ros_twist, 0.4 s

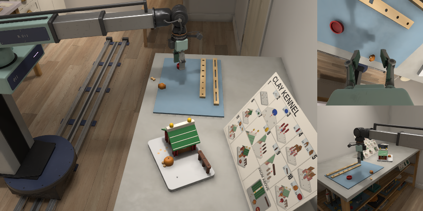R 871 86 118, 0 1 -100, 44 -90 0, 56. Camera 936 -1012 826, -12 74 -66, 99 12 -4

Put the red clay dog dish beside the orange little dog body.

twist: {linear: {x: 0.001, y: 0.217, z: -0.086}, angular: {x: -0.01, y: 0.00, z: -0.02}}
gripper: {position: 0.056}
